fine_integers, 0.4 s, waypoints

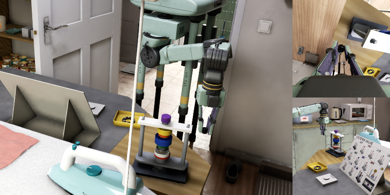R 659 438 177, 0 0 -100, 52 -85 0, 17. Camera 1670 732 760, -80 -42 -43, -50 86 8
65880,43824,17656,-30223,-8457,-32,1723

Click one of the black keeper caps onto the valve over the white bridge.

70736,40772,24466,-30886,-5801,-23,861
